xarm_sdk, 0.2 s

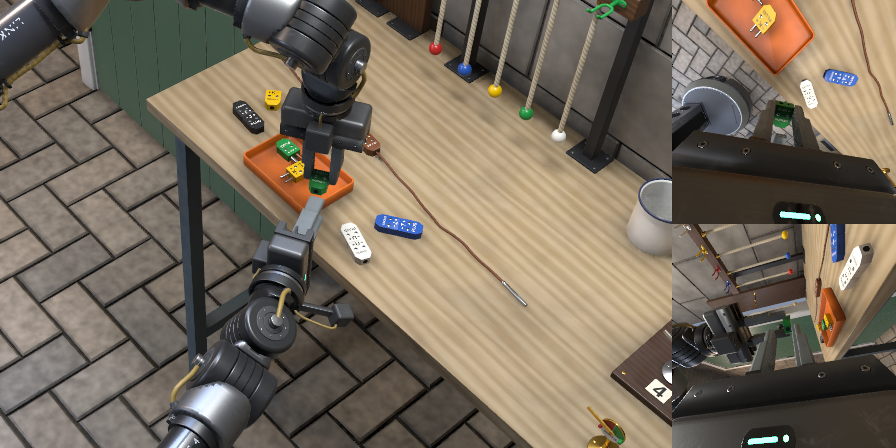R 578 363 119, 26 96 0, 0 0 -100, 23. L 585 435 127, 0 0 -100, 98 -21 0, 24. Camera 580 -579 1163, 2 66 -75, 100 5 7
right.set_servo_cartesian([578.5, 363.2, 119.2, -89.8, 0.2, -15.2])
right.set_gripper_position(176)
left.set_servo_cartesian([584.5, 435.0, 127.3, -180.0, 0.1, 78.0])
left.set_gripper_position(188)

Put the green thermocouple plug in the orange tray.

right.set_servo_cartesian([573.1, 344.5, 120.0, -89.8, 0.2, -15.1])
right.set_gripper_position(261)
left.set_servo_cartesian([557.6, 466.0, 117.0, -180.0, 0.1, 87.5])
left.set_gripper_position(2)
